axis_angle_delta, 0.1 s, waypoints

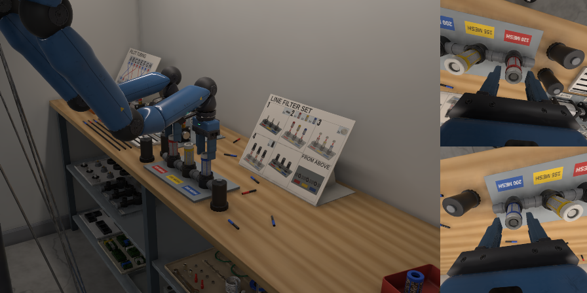R 582 -110 134, 1 0 -100, 0 100 0, 53. L 581 110 134, 0 0 -100, 0 100 0, 53. Base. Camera -236 -1327 711, 55 76 -35, 81 -58 0

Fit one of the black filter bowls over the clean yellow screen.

right position: -0.3 -0.2 1.5; rotation: -0.50 0.86 0.10 0.3
left position: 0.0 -0.1 1.1; rotation: -0.01 -1.00 -0.06 0.2
base: 0.0 -0.1 0.0
